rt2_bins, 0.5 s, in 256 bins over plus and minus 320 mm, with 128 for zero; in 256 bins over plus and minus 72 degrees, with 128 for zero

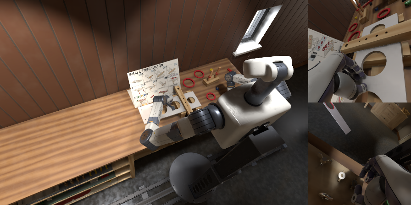R 340 -398 42, -1 -1 -100, -100 6 1, 9, tips 17 30 106, 18 64 107, 6 44 74, -10 40 66, -21 39 60. L 480 112 81, 6 -9 -99, -50 86 -11, 14, tips 15 -32 125, 21 -61 126, 4 -61 125, -13 -62 122, -27 -64 109. Base. Camera -200 616 1362, 48 -27 -84, -40 -91 6

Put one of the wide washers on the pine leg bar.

0 128 128 120 128 128 128 233 128 128 128 128 128 128 128 128 128 128 128 128 128 128 128 128 128 128 128 128 128 210 128 128 128 128 128 128 128 128 128 128 128 128 128 128 128 128 128 128
